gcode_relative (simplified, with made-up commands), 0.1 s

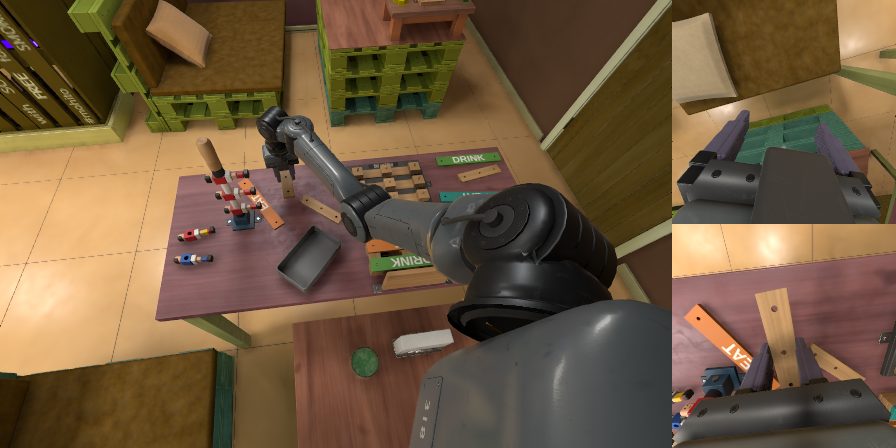R 530 -577 79, 1 -1 -100, -86 -52 0, 33. L 609 250 111, 0 0 -100, 0 -100 0, 94. Base. Head -71 60. Camera 182 -63 829, 16 -47 -87, -94 -33 0

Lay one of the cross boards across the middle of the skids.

T1 G91 G1 X-23.8 Y-6.5 Z1.5 A0.1 B-0.1 C-0.7 S14.4
